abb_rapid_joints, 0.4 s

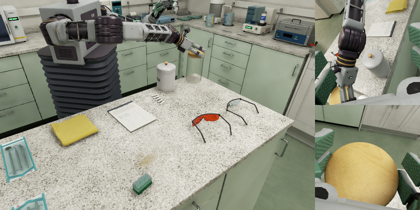R joints 100 26 -108 93 -135 35 65, 737 57 192, 73 45 -52, 54 -84 3, 98. L joints 54 38 -19 103 -64 89 -49, 520 117 394, -9 -91 -40, -97 18 -18, 112. Torso joints 328. Camera 696 -1199 608, -14 83 -54, 99 16 0
T_ROB_R: MoveAbsJ [100.4,26.1,-107.8,92.7,-135.3,34.8,64.9], vmax, fine, tool0;
T_ROB_R: g_MoveTo 97.9;
T_ROB_L: MoveAbsJ [53.5,38.0,-19.2,102.9,-63.9,89.2,-48.7], vmax, fine, tool0;
T_ROB_L: g_MoveTo 112.0;
Set_torso [328.1];

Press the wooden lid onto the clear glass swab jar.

T_ROB_R: MoveAbsJ [99.4,26.0,-107.9,92.1,-135.1,34.1,65.2], vmax, fine, tool0;
T_ROB_R: g_MoveTo 87.5;
T_ROB_L: MoveAbsJ [53.7,37.9,-19.3,102.6,-63.9,89.3,-48.8], vmax, fine, tool0;
